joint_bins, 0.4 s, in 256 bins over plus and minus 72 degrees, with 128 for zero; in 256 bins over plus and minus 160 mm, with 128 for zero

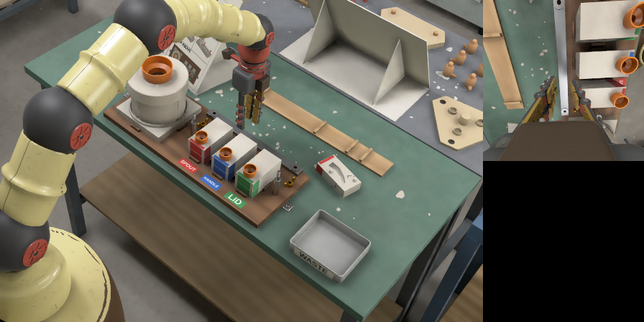R joints -12 38 21 68 0 53 93, 726 145 74, -1 0 -100, -99 -14 1, 31. Torso joints 255. Camera -153 -745 1316, 46 47 -75, 76 -65 6

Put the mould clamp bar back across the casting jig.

128 129 129 128 128 124 128 60 128
